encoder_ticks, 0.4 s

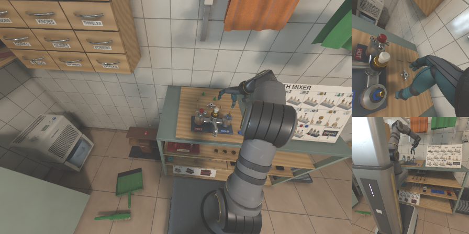R joints -1 25 -25 87 51 64 -89, 540 -56 921, 1 0 -100, 69 73 0, 71, tips 13 -2 104, 18 81 105, 3 81 105. Torso joints 438. Base. Camera 16 166 1405, 63 6 -77, 9 -100 0
2039,2337,1758,3035,2630,2775,1033,71,13,-2,104,18,81,105,3,81,105,438,0,0,2048

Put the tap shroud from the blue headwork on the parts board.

2046,2268,1726,3196,2642,2745,924,71,13,-2,104,18,81,105,3,81,105,438,0,0,2048
